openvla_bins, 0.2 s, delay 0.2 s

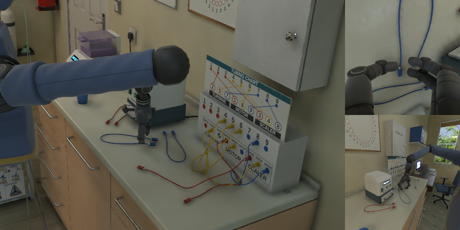R -125 94 2021, -4 81 59, 6 -59 81, 21, tips 0 -22 158, 15 22 160, -15 22 160. Base. Camera 1909, 5 -90 -44

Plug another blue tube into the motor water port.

133 136 131 128 124 126 26 128 127 128 128 128 128 128 128 128 128 128 128
